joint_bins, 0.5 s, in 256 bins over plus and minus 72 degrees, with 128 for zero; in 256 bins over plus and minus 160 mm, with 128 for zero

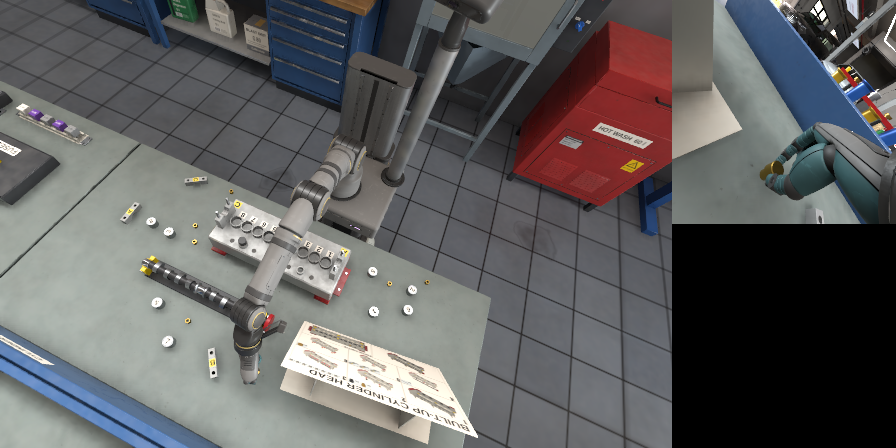R joints 1 66 1 41 19 39 -33, 714 45 50, 0 0 -100, 93 36 0, 7, tips 13 25 104, 14 52 105, 6 37 58. Torso joints 564. Base. Camera 720 178 990, -47 -12 -87, -41 90 10

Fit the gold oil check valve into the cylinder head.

140 80 140 191 134 117 110 0 128 128 128 128 127 128 128 128 126 128 128 128 128
